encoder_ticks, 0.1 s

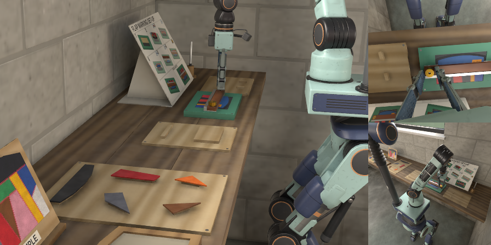R joints 69 32 70 128 -42 48 -162, 391 -68 63, 1 0 -100, -16 99 0, 34. Torso joints 333. Base. Camera 213 1910 525, 15 -94 -30, -99 -16 2
2838,2415,2840,3501,1570,2591,208,34,333,0,0,2048

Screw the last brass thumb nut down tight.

2837,2419,2839,3496,1573,2597,204,0,333,0,0,2048
